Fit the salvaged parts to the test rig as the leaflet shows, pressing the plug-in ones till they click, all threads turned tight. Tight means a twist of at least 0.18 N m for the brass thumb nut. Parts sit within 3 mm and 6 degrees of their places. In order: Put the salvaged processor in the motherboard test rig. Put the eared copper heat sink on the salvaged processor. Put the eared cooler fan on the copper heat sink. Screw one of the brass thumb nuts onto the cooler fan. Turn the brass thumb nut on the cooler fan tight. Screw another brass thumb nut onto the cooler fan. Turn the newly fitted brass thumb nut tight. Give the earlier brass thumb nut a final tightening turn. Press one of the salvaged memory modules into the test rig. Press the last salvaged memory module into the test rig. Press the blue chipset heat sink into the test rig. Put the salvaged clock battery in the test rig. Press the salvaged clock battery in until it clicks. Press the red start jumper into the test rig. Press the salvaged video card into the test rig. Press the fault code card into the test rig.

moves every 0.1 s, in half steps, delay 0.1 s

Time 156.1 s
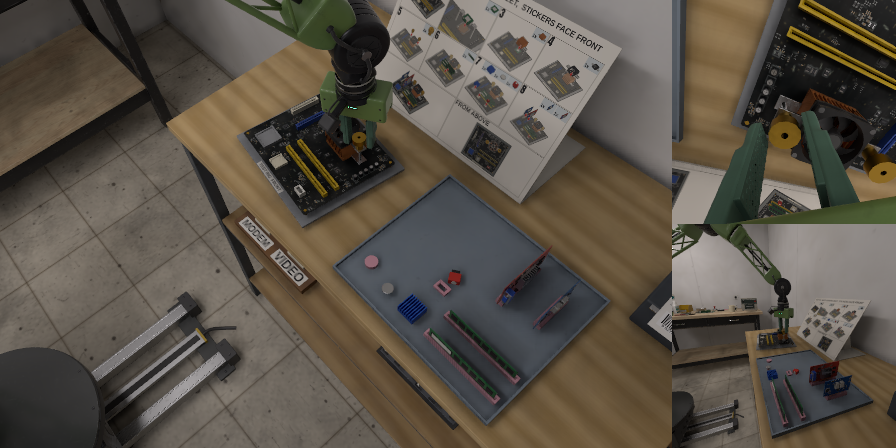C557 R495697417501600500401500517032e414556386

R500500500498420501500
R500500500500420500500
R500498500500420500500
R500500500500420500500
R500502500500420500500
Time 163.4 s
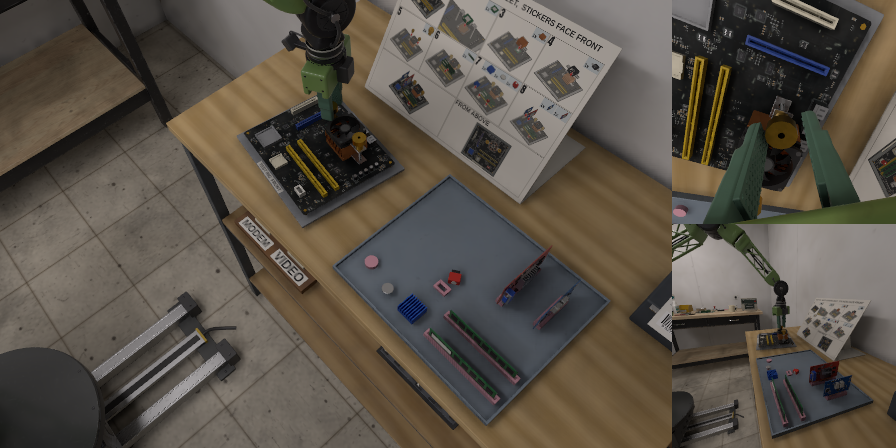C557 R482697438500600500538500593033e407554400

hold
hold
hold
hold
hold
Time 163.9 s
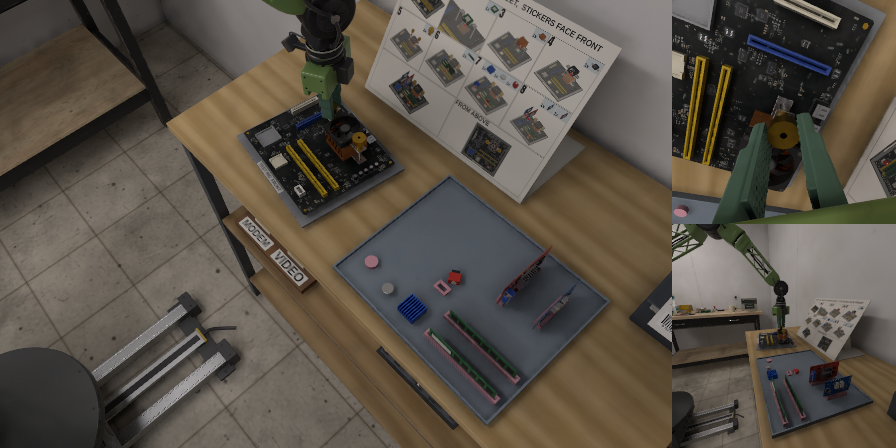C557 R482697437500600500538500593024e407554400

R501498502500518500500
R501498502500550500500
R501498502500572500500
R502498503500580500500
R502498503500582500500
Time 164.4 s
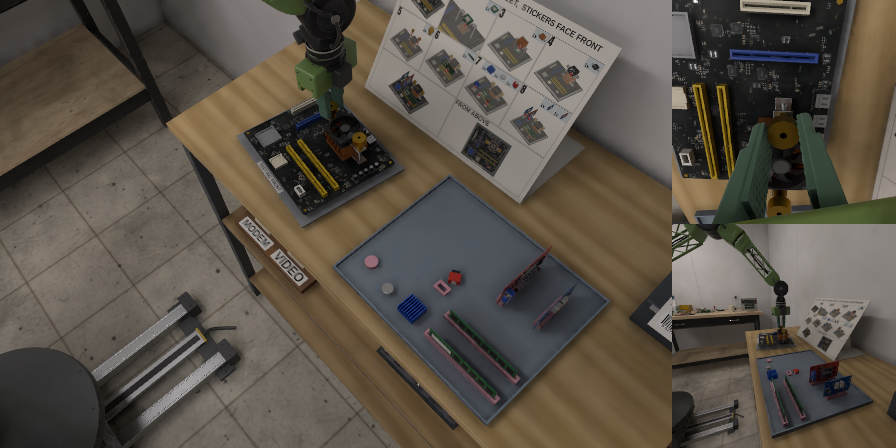C557 R482697437500600500575501566024e407555400

R502498503502580499500
R502498503501580497500
R502500503499582498500
R503500505500576500500
R503500505502546499500
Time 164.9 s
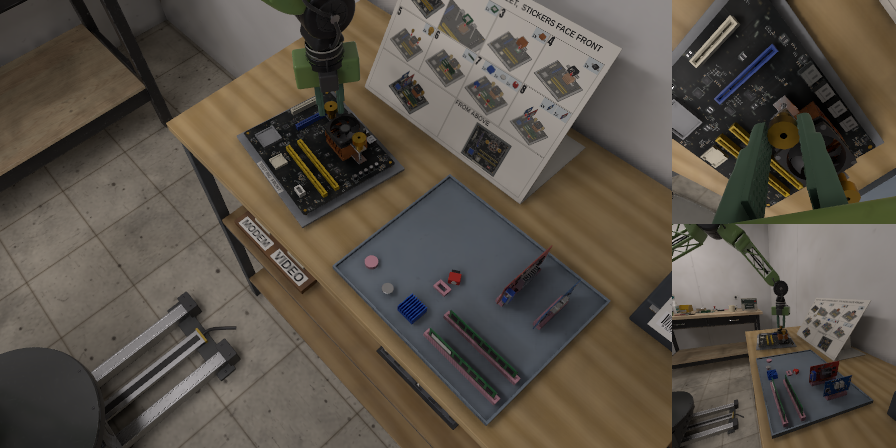C557 R481697437499600499600501499025e407555400

hold
hold
R500500500500500500500
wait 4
R500500500500500500510
R500500500500500500508
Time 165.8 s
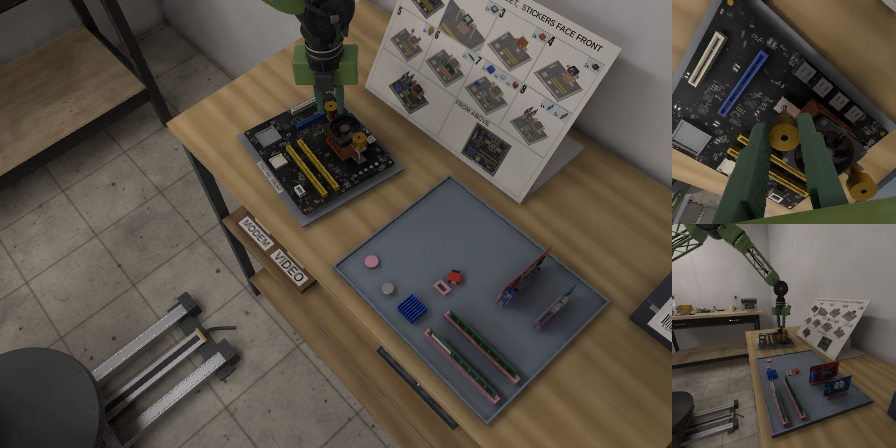C557 R482697438500600500600500493025e407554400

hold
hold
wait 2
R502490499
R503476498
R507462491497492499500
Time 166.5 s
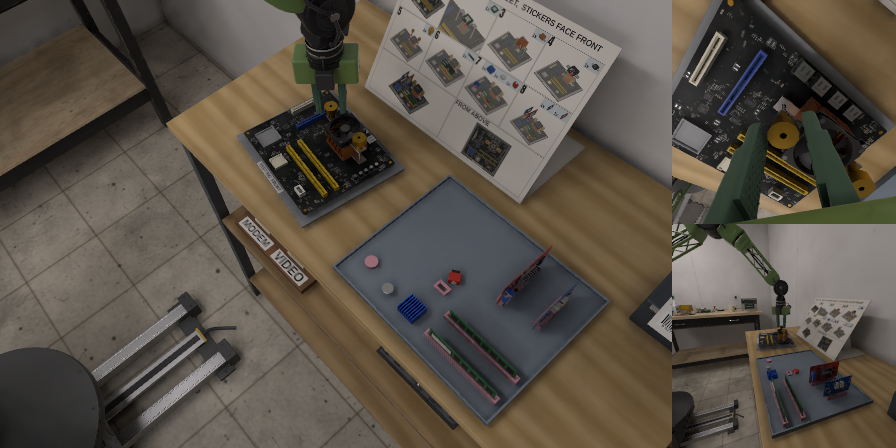C557 R482695437500600500600500493033e407553399

R511460479495480499500
R520472460491464496500
R527488444488450495500
R532498437486442496500
R534502436485438498500
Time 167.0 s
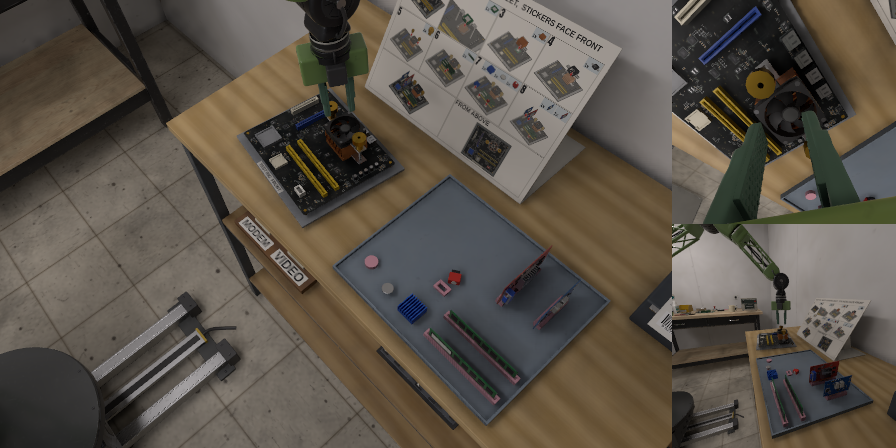C557 R488689426505600492595498531033e407549394

R534502436482438501500
R534502436482438501500
R535504433480438502500
R532502432480438502500
R532502437480438505500
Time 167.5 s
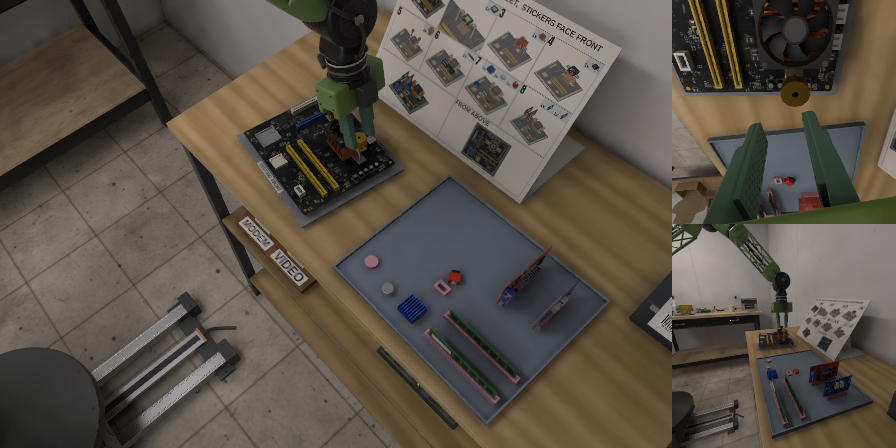C557 R497690407512597480560509579033e410550387

R534502436478440506500
R536504435478440506500
R534502436477440509500
R533500434476440510500
R534502436476440510500
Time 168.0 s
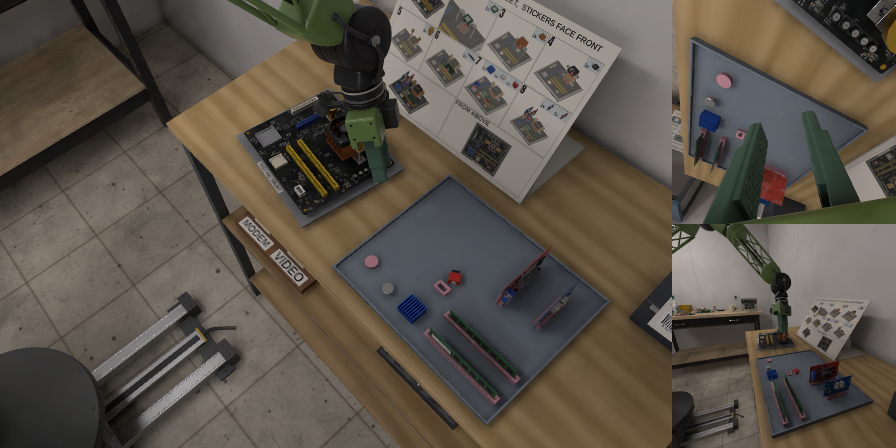C557 R507690389519593468505531595033e414553381

R534500436475442513500
R534498436473442514500
R534502436474442515500
R532502437472444516500
R534500436471444517500
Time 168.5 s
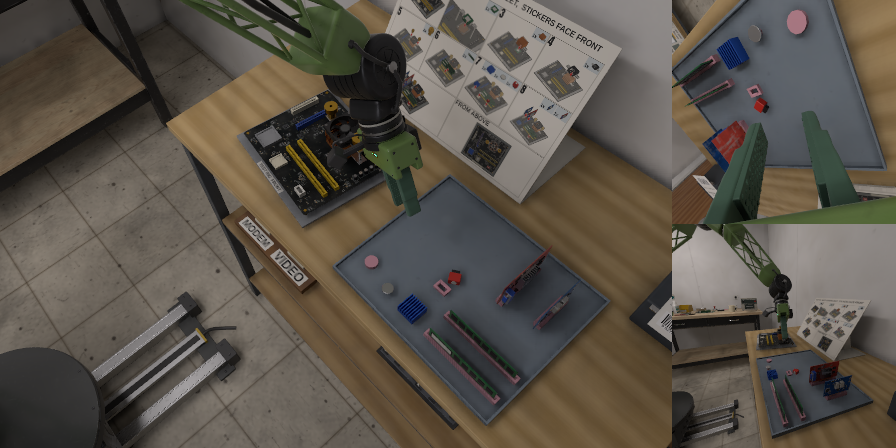C557 R516690371527587459451549572033e418556373

R534502436471444517500
R534502436471446517500
R534500436469446518500
R534498436468446521500
R533500438468448521500
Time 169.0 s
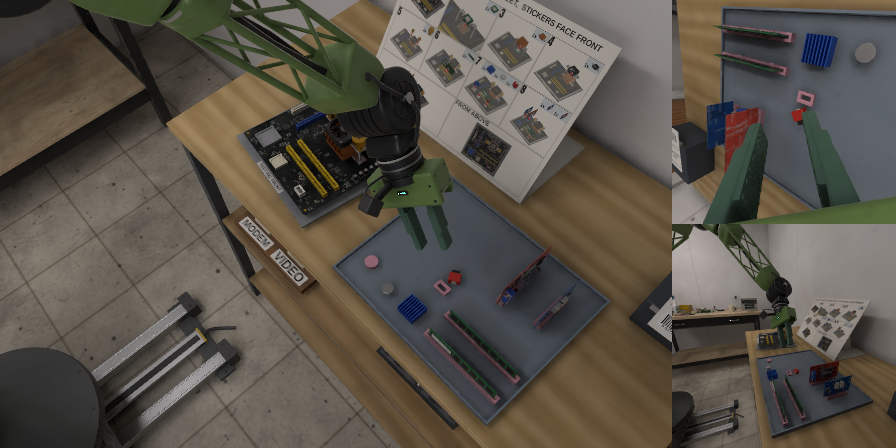C557 R525690353535580451415549520033e422559365

R532502437468450521500
R534502436467450522500
R535500437465450523500
R533500438465450523500
R533500438466452525500
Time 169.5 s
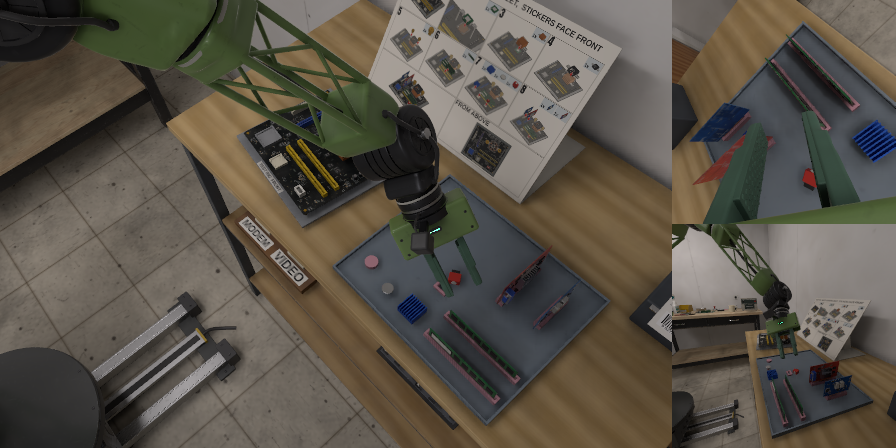C557 R535691335543572446410525463033e426564356

R532504439466456525500
R526518450472464519500
R520532463479474512500
R512532477490486506500
R506528490
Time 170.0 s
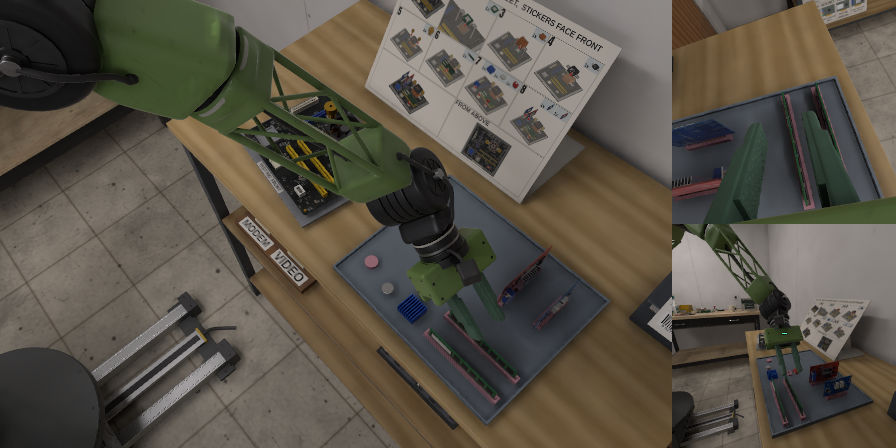C557 R541696323547567444423500436033e430571349

R502514499499500498500
hold
R500498500500500500500
hold
hold
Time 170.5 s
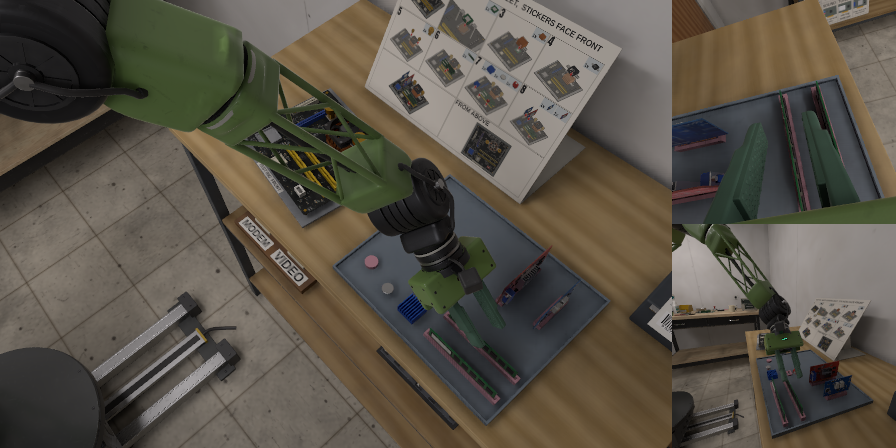C557 R541698322548567443424500435033e431573349

R501516502
R503534501
R503550501
R502552499
R500540500
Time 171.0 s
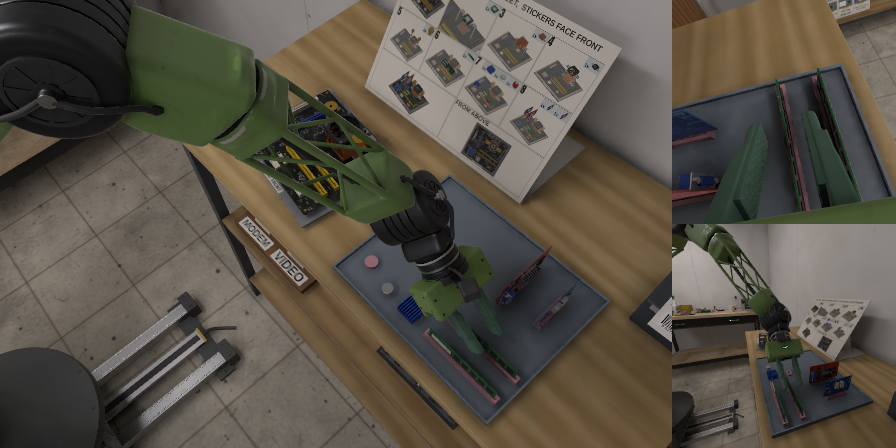C557 R542708323548567443424500436033e433581349

R500522500
R500508500
hold
hold
hold
R500500500500500500467
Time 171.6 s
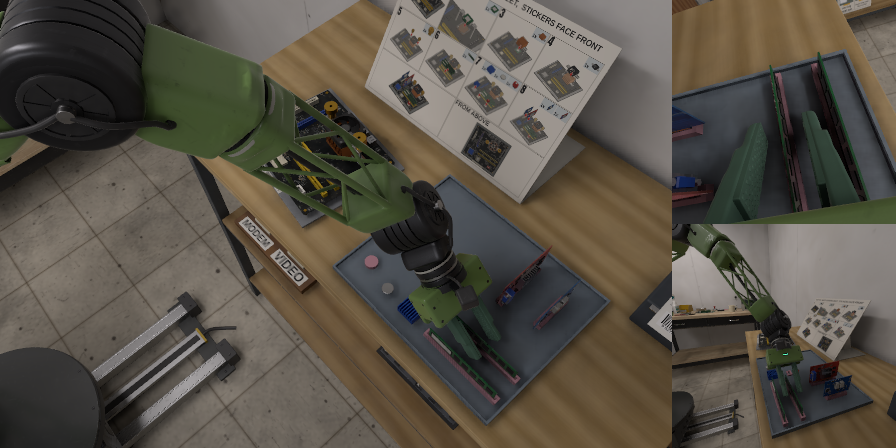C557 R542711323548567443424500435033e434583349

hold
hold
hold
hold
hold
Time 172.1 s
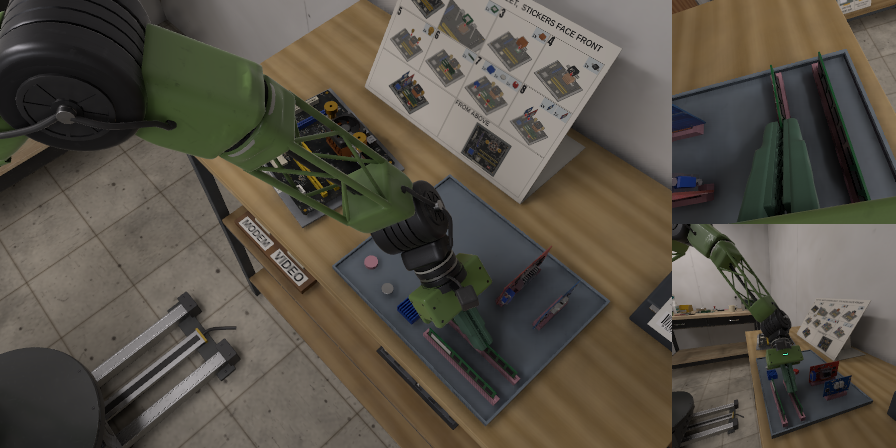C557 R542711322548567443424500436002e434583349

hold
hold
R500496500
R500490500
R499476503
R498460504
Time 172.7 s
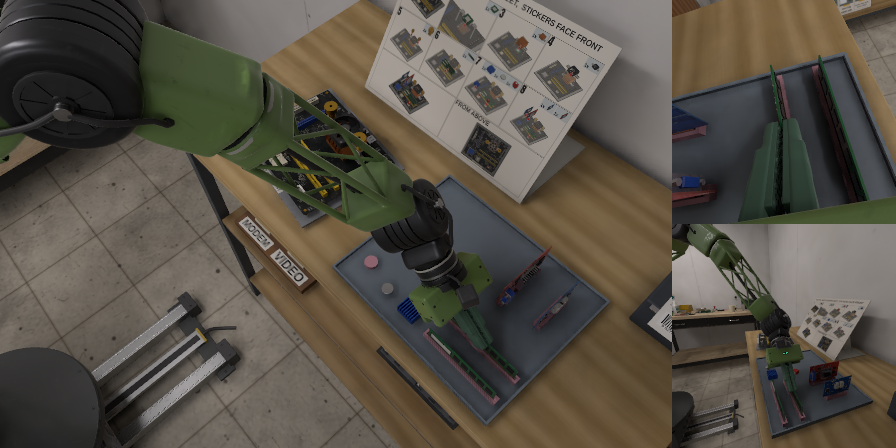C557 R542708323548567443424500435002e433581349

R492440510502502499500
R483430519503508498500
R474440534511520496500
R465462544518530492500
R460484547524540490500
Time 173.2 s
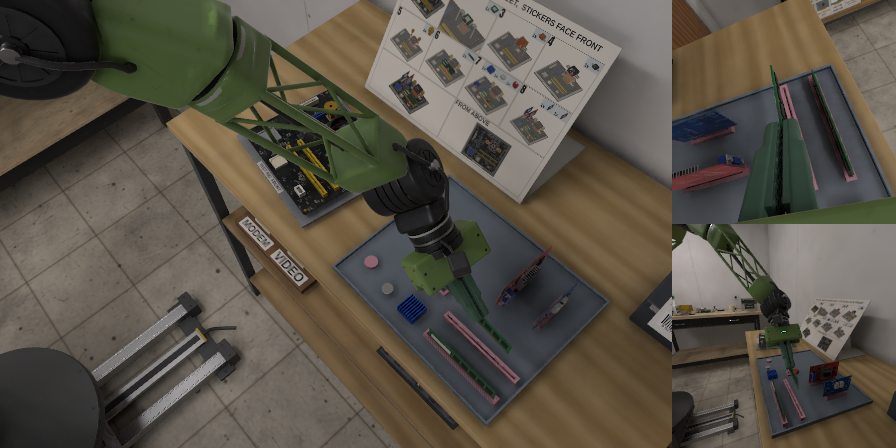C557 R536693330543570443416509447002e428567354

R459496548530548487500
R460506550531554489500
R458508551529554490500
R457506553529554490500
R457504553529554490500
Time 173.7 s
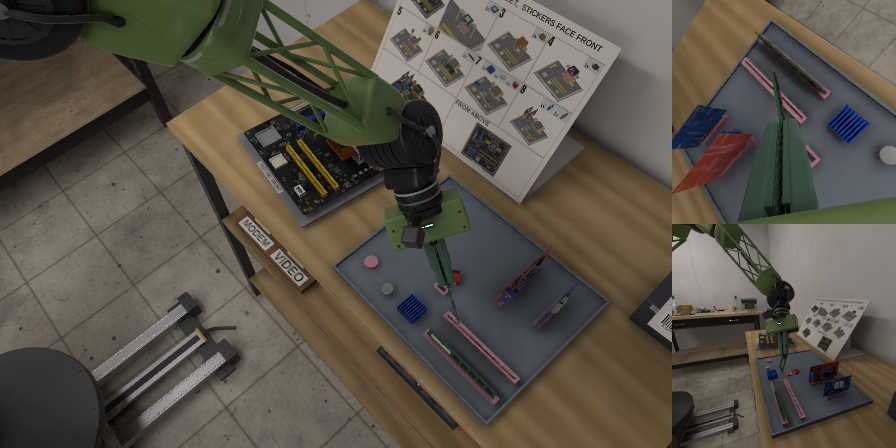C557 R524693344525581447404528498002e425564361

R459504552528554493500
R459504552527556495500
R458504555527556495500
R456504556527556498500
R456504556526558501500
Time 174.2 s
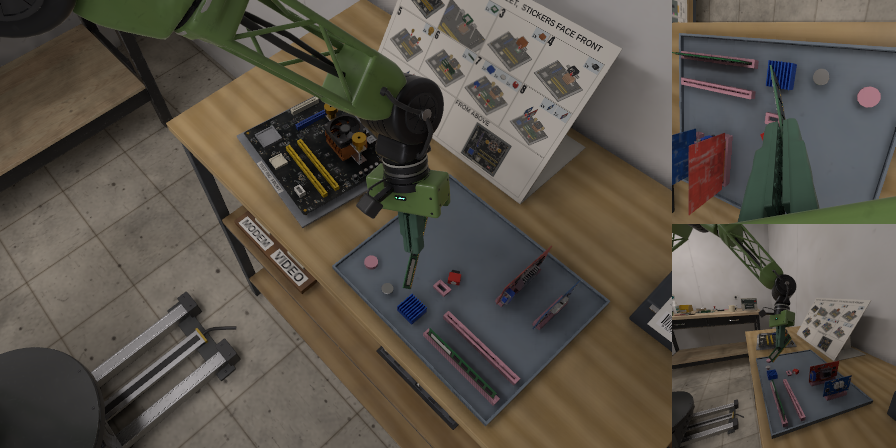C557 R513694359506592461420527553002e423561364

R459504557524558502500
R459504557525558504500
R459502557525558506500
R459502557522558510500
R459502557521558511500
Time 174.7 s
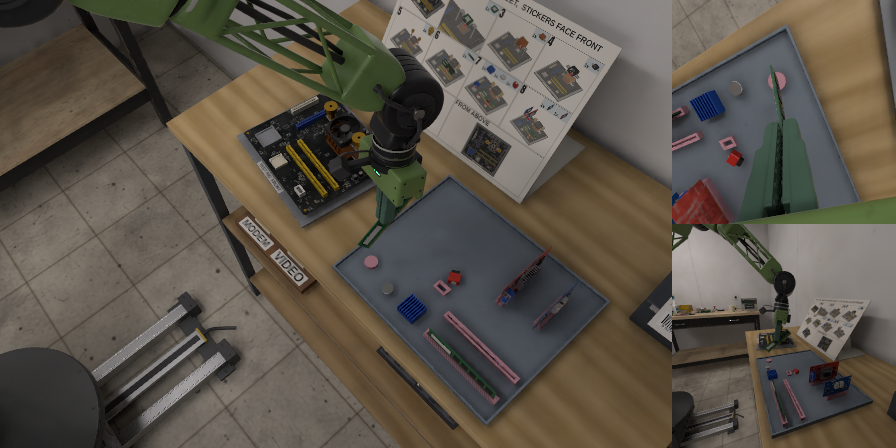C557 R502695374488598482456511589002e422560365

R460502558522558513500
R459500559522558517500
R460500558521558520500
R460498558519556521500
R460496558517556525500
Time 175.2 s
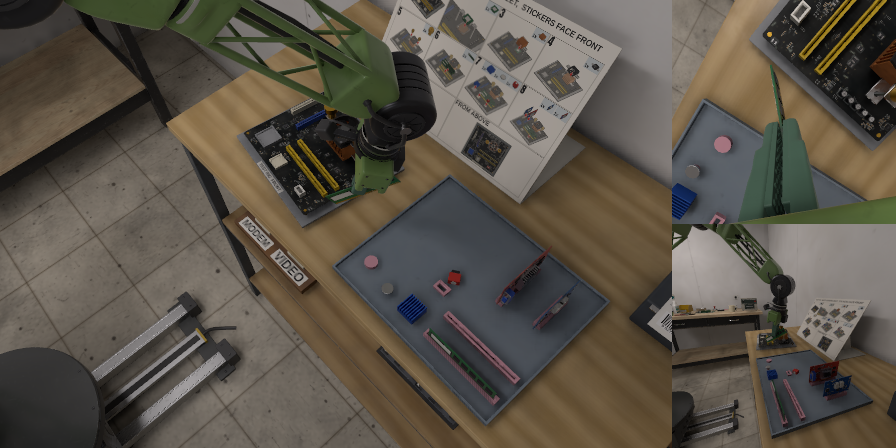C557 R491695390472595511509491599002e423560364

R460496558516556528500
R461498560517554529500
R461496560517554532500
R463496559516552535500
R464496556514550536500
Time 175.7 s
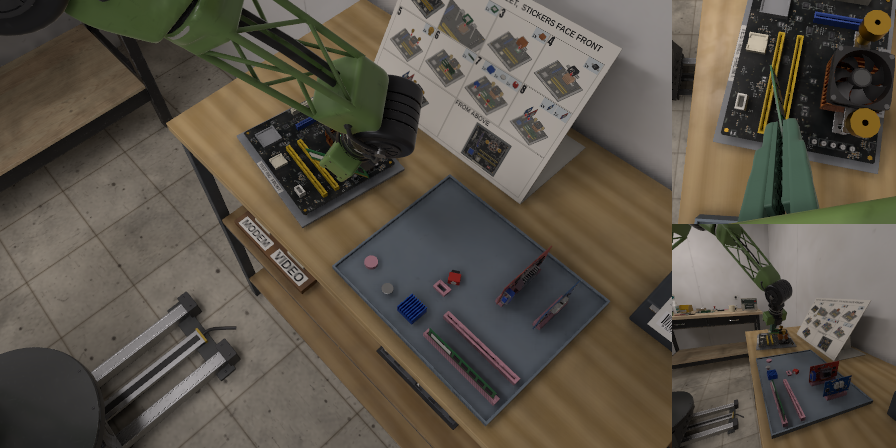C557 R479693409461580545564489576002e423561363

R464506554513544534500
R469518549512536528500
R479536536507524519500
R487546522503512510500
R493542511502504503500
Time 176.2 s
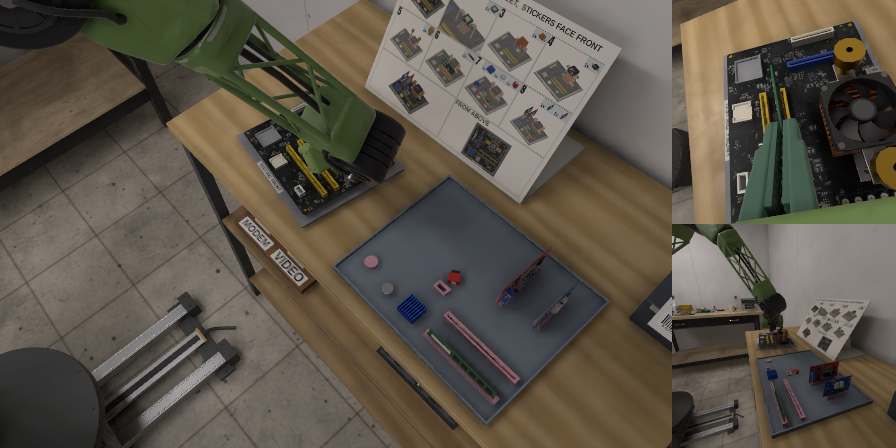C557 R472699420460567562584500554002e426567365

R497526502
R499510498
hold
R500502500
hold
hold
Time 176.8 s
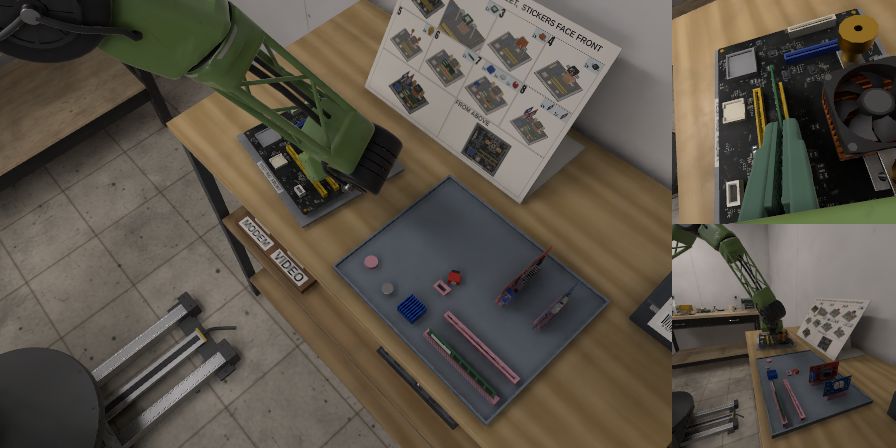C557 R472703421460567563585500553002e427570365

R500504500
R499508498497500499500
R499512498
R500510500
R500512500
R502514499
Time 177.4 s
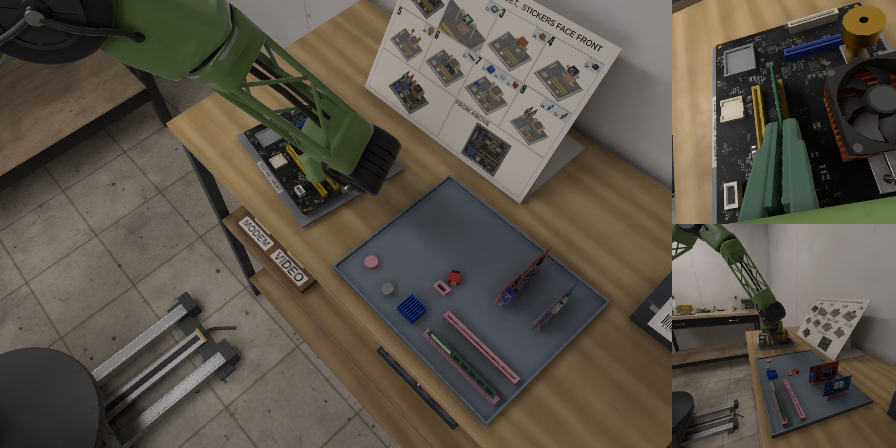C557 R471705421460568562584501554002e427572366

R502516499
R502518499
R502520499
hold
hold
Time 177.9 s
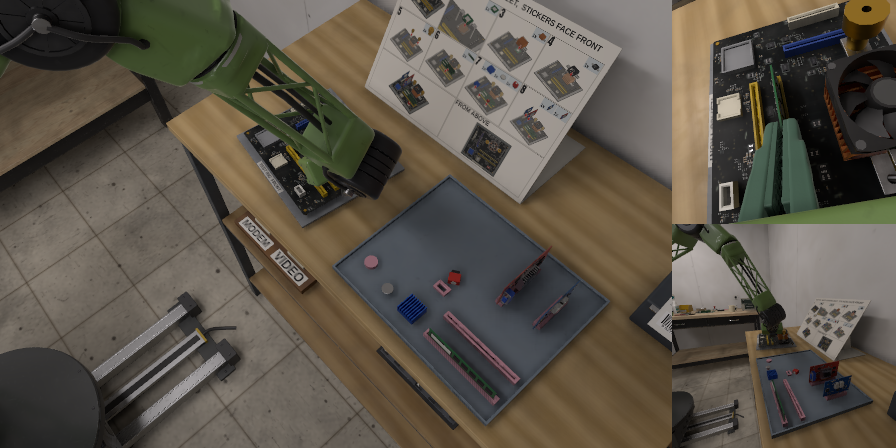C557 R471707421460567563584500554002e428573365

R502508499
R502504499
R502498499
R503496498
hold
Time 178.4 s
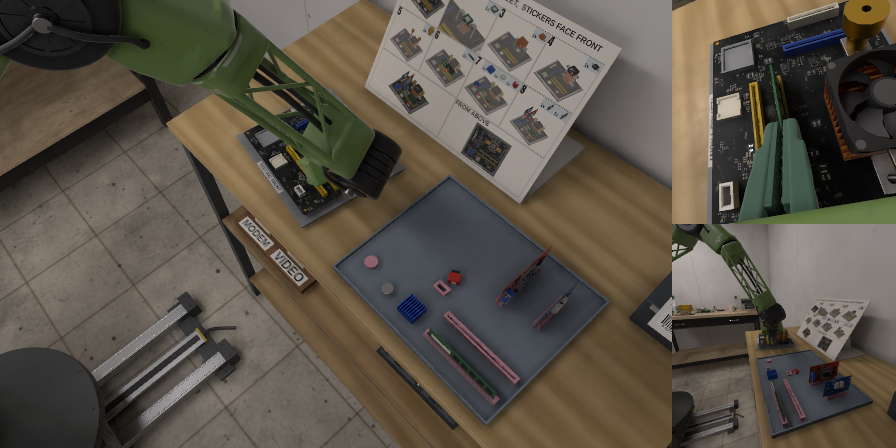C557 R471707421460567562584501554002e428573365

R503494498
hold
hold
R500500500500500500500
hold
hold
hold
R500500500500500500526
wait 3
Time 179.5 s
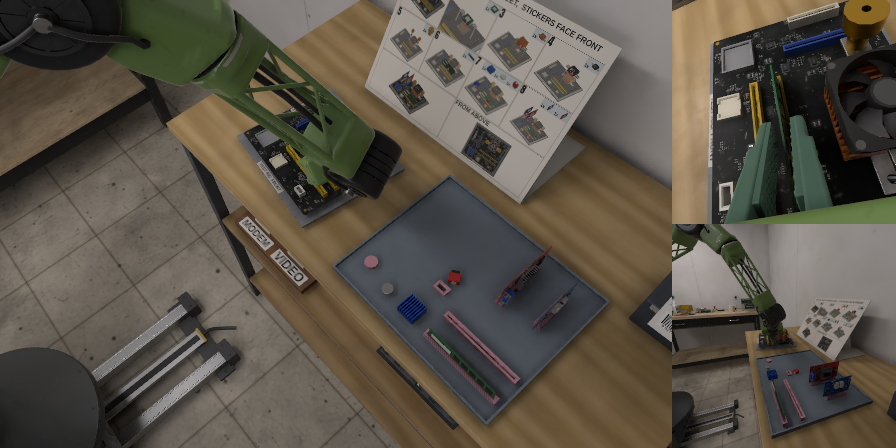C557 R471707421460567562584501554027e428573366

hold
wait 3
R502488499499500498500
R502472499
R502446499499500498500
R502430496498498497500
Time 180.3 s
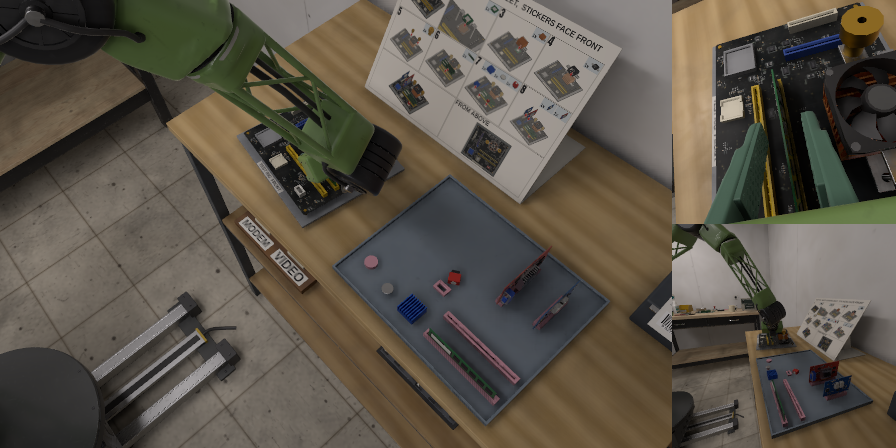C557 R472702420461568562584500554032e426567365

R509428483497488490500
R514444469493476483500
R524472451488464477500
R529494439484454470500
R534506431482450469500
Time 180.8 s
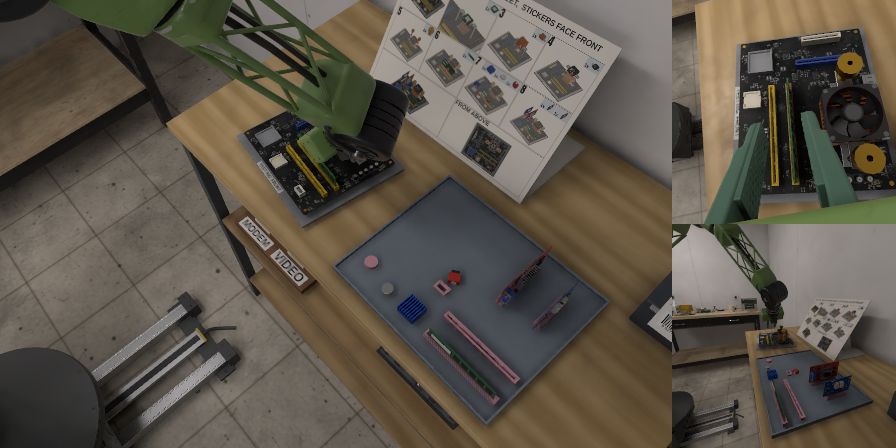C557 R476688412460578548570492571032e421557363

R535508430480446470500
R537508429481444472500
R538506431480444475500
R537504429477444477500
R537504429476444479500
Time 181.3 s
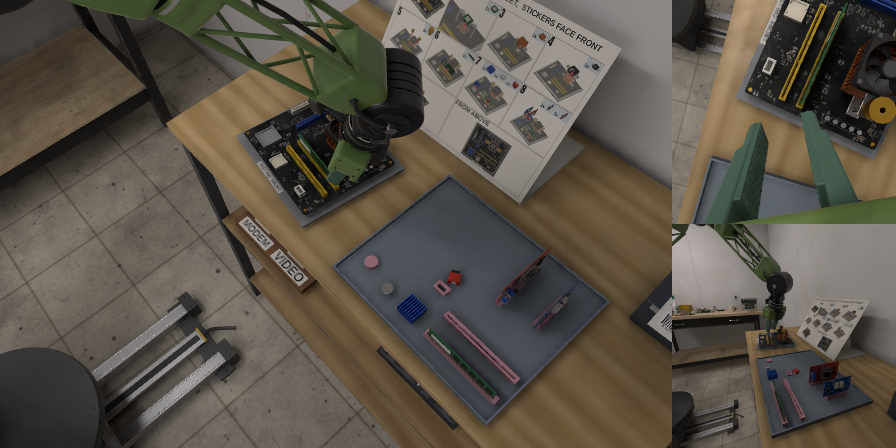C557 R486689392467593514524494597032e420555364

R540504430475444482500
R540504430475442485500
R540502430475442489500
R540500430474442492500
R540502430474442495500
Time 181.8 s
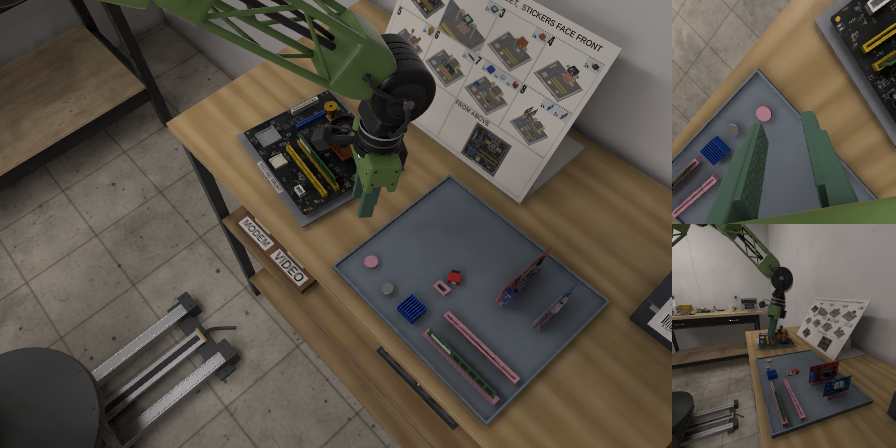C557 R496690373483596479471516594032e420556366

R539500433472442496500
R541498432471444498500
R540498434473444502500
R540498434473444505500
R540496434471444506500
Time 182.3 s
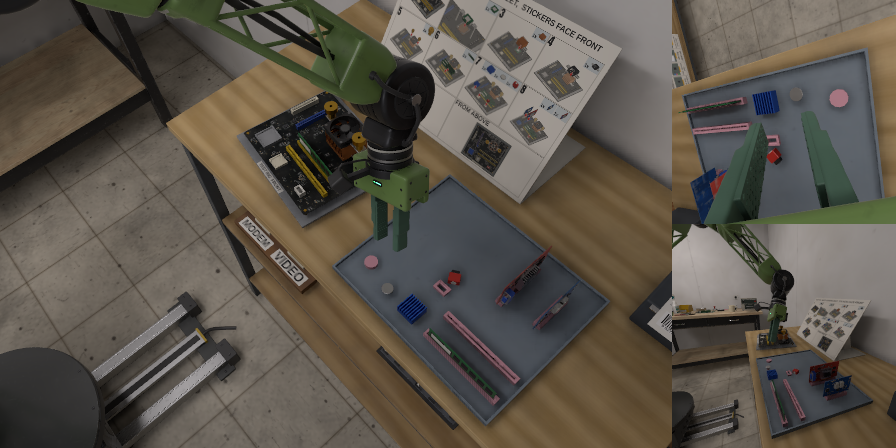C557 R506689356501589454431534564032e421557365

R541496436470444508500
R541496436468446509500
R541496436468446512500
R540496439469448514500
R541498441469448514500
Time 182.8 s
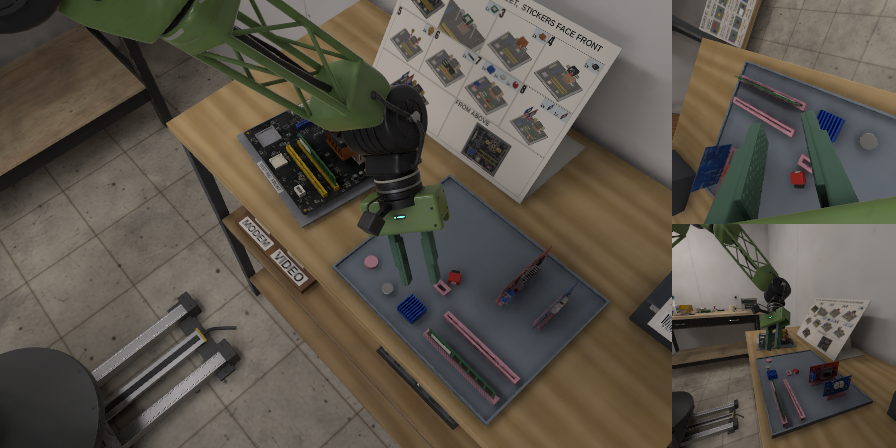C557 R519687336524573436407535505032e424560360

R540498442467448515500
R540498442468450517500
R540498442468452517500
R536504444468454517500
R533514453471458515500
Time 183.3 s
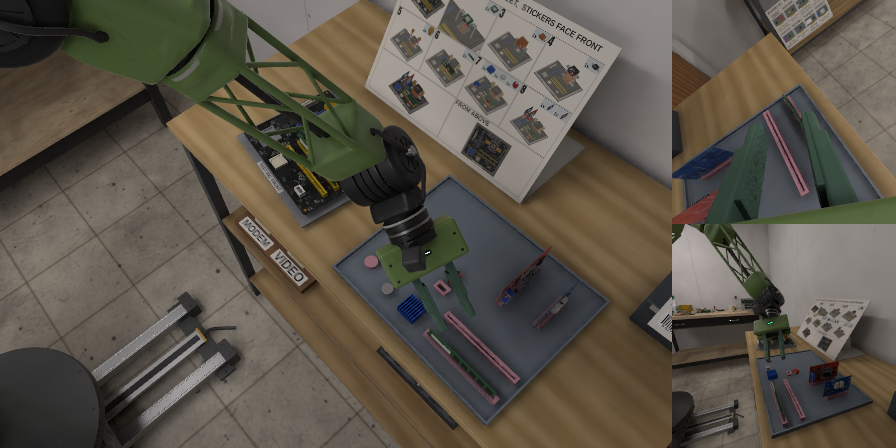C557 R530686320545558433413514453032e426563351

R525532467481472511500
R514548480488484507500
R507548491492490502500
R501536497497496499500
R499518498
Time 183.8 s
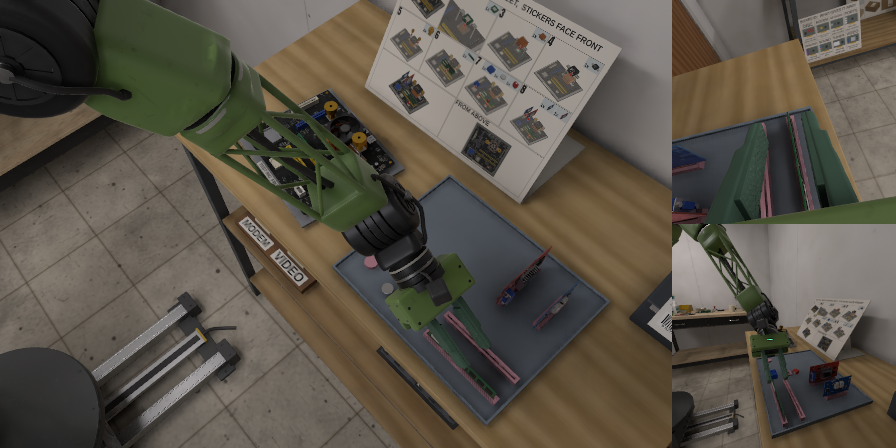C557 R535696313554553435423500436032e430571347

hold
R500500500
hold
R500502500
R500516500
R498532501
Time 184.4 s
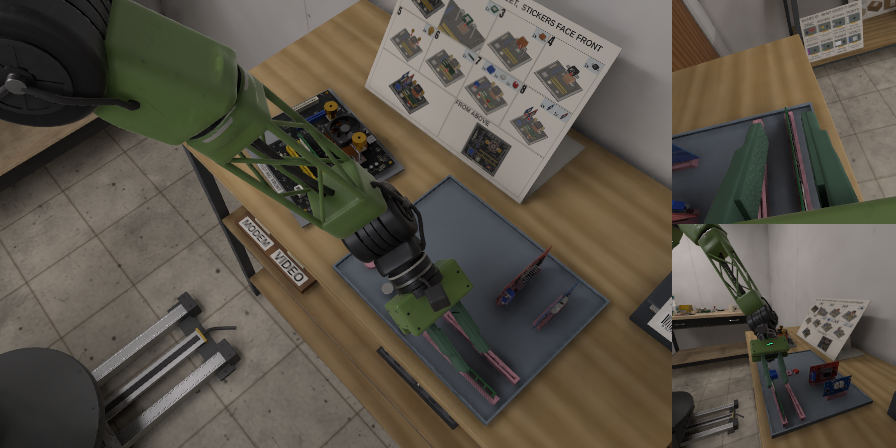C557 R535698313555553435423500436032e431573347

R499546503
R499550503
R500542500
R500524500
hold
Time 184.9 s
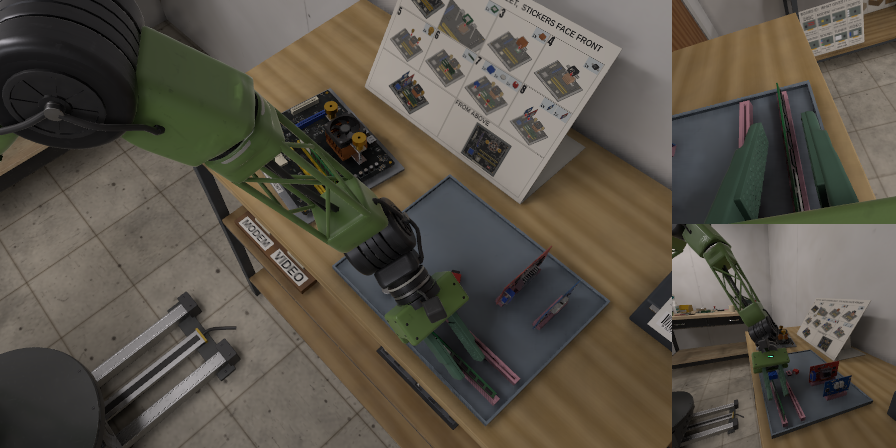C557 R535709313554553435423500436032e434582348

hold
hold
R499500498500500500468
hold
hold
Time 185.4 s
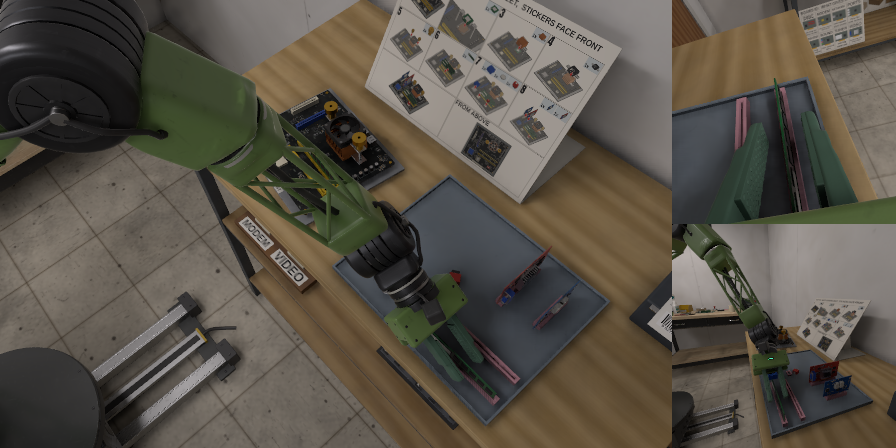C557 R534710313555553435423500436022e434582347

hold
hold
hold
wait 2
R500498500
R500492500
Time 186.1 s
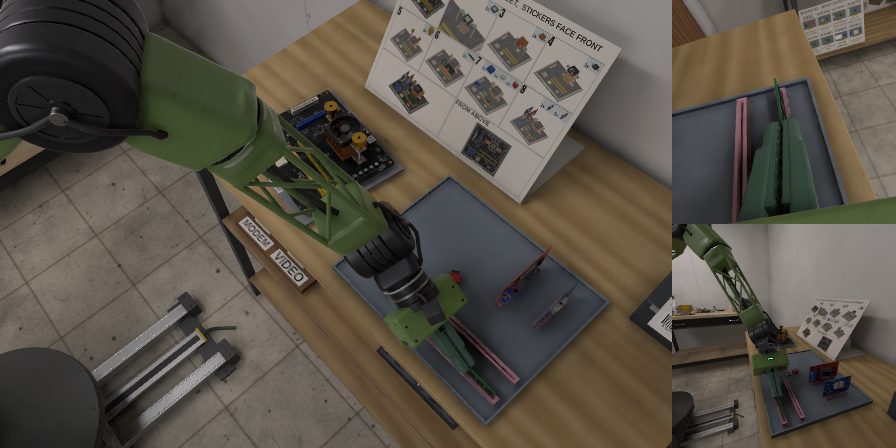C557 R534710313555553435423500436002e434582347

R501478502
R498462504
R489448516
R479440531
R462452557501502502500
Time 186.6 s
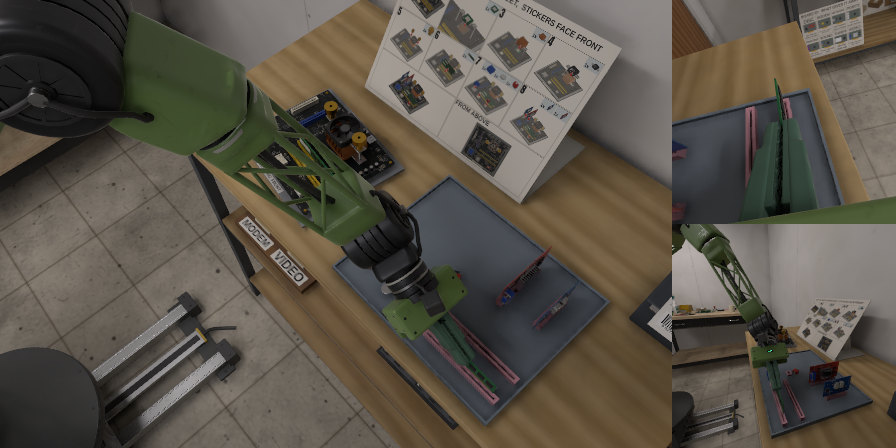C557 R533700316555553435423500436002e430571350

R447472580501504502500
R439490594500506500500
R435498599500506500500
R432502601498504501500
R432502601498504501500
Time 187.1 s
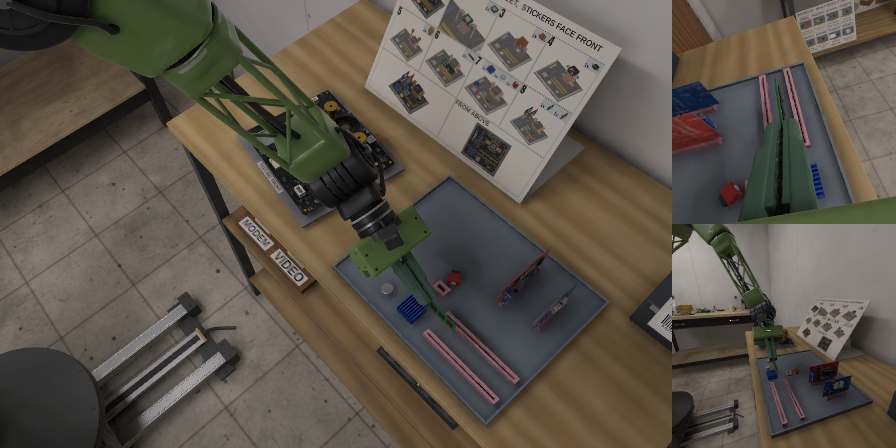C557 R517694339553553433421500438002e423563369

R432502601500506500500
R432500601500506500500
R433500603501506502500
R433502603501506502500
R432502601
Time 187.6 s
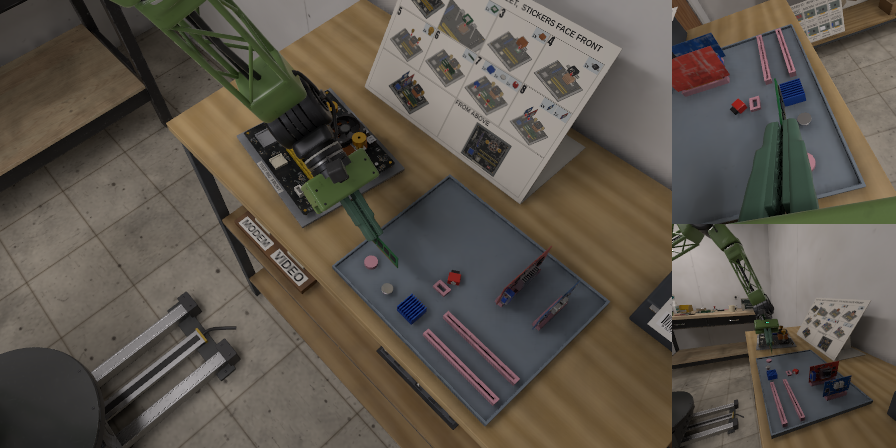C557 R499694368550553431419500442002e414560392

R433502603498504501500
R433500603500506500500
R434502600500506500500
R437504593
R443512585500504500500
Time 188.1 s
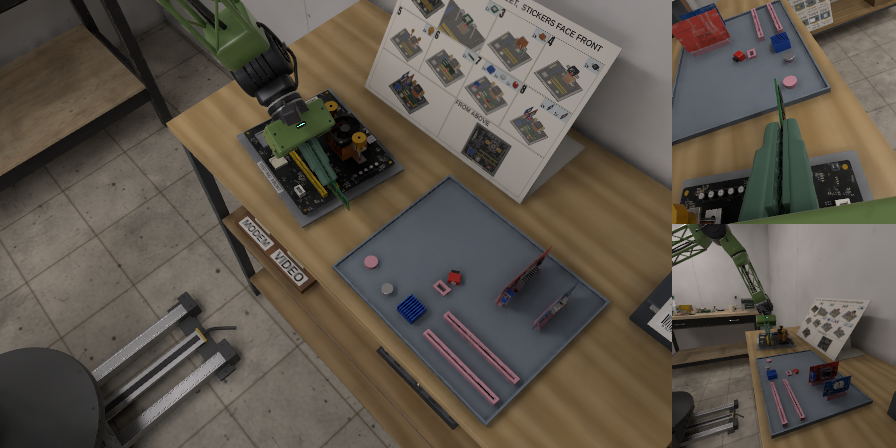C557 R480694396547553429416500445002e402560414

R458522562
R474532539
R490530518
R499520505
R500510500
